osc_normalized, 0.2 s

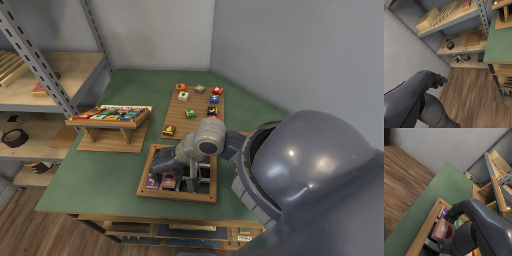R 323 -168 62, 0 0 -100, 74 67 0, 37, tips 14 19 124, 23 71 126, 6 71 125, -10 42 56, -22 42 51. L 374 341 204, 0 0 -100, -100 0 0, 96, tips 15 12 123, 21 -106 124, 4 -106 125, -13 -107 122, -28 -104 102. Base. Head -43 49. Camera 89 -53 591, 48 -45 -75, -68 -73 0

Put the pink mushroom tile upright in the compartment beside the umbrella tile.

[-0.005, 0.004, -0.040, 0.024, 0.026, -0.014, 0.52, 0.000, 0.000, 0.000, 0.000, 0.000, 0.000, 0.000, 0.000, 0.000, 0.000, 0.000, 0.000, 0.000, 0.000, 0.000, 0.000, 0.000, 0.000, 0.000, 0.000, 0.000, -1.00, 0.000, 0.000, 0.000, 0.000, 0.000, 0.000, 0.000, 0.000, 0.000, 0.000, 0.000, 0.000, 0.000, 0.000, 0.000, 0.000, 0.000, 0.000, 0.000, 0.000]
